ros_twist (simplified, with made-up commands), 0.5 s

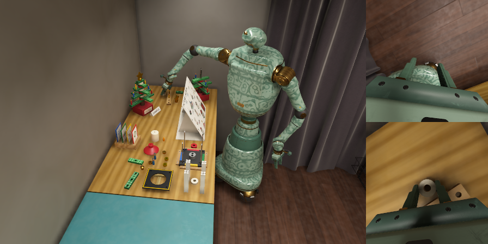R 278 -750 810, 19 -40 -90, -91 -41 -1, 41. L 24 339 496, -5 19 -98, 100 2 -5, 54. Base. Camera 1631 933 1954, -57 -60 -56, -72 69 0

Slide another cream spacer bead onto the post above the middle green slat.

right_twist: {linear: {x: 0.006, y: 0.011, z: 0.200}, angular: {x: -0.01, y: 0.00, z: 0.23}}
right_gripper: {position: 0.031}
left_twist: {linear: {x: 0.000, y: 0.000, z: 0.000}, angular: {x: 0.00, y: 0.00, z: 0.00}}
left_gripper: {position: 0.054}
cmd_vel: {linear: {x: 0.000, y: 0.000}, angular: {z: 0.000}}
